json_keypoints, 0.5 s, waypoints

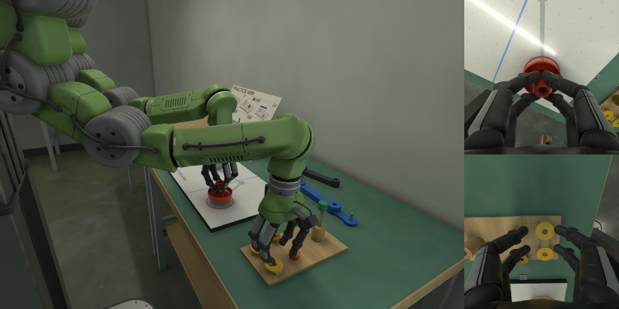R 413 -399 58, 0 0 -100, -100 0 0, 41, tips 18 -28 147, 18 28 147, -18 28 147, -18 -28 147. L 418 -109 72, 1 0 -100, 50 -87 0, 0, tips 20 7 144, 18 -8 144, -18 -7 144, -18 9 145. Base. Camera 103 -745 461, 45 81 -38, 88 -48 2
{"right": {"points": [413.0, -399.0, 178.4, 443.6, -399.0, 58.4, 382.7, -398.8, 58.3], "thumb": [18.4, -28.5, 146.5], "index": [18.4, 28.4, 146.6], "middle": [-18.4, 28.4, 146.7], "ring": [-18.4, -28.5, 146.7]}, "left": {"points": [417.0, -109.2, 192.1, 423.0, -117.9, 72.2, 413.1, -100.6, 72.1], "thumb": [19.7, 7.1, 144.3], "index": [18.4, -7.7, 144.4], "middle": [-18.4, -7.5, 144.3], "ring": [-18.4, 9.5, 145.0]}, "base": [0.0, 0.0, 0.000]}

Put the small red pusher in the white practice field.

{"right": {"points": [412.9, -399.1, 178.3, 443.9, -399.2, 58.4, 382.5, -399.0, 58.2], "index": [18.4, 28.7, 146.7], "middle": [-18.4, 28.7, 146.7], "ring": [-18.4, -28.8, 146.7]}, "left": {"points": [426.3, -100.9, 183.0, 425.2, -116.3, 63.6, 415.2, -98.9, 63.1], "thumb": [18.5, 1.0, 141.3], "index": [18.4, 3.3, 139.3], "middle": [-18.4, 2.9, 139.1], "ring": [-18.4, -2.7, 139.8]}}
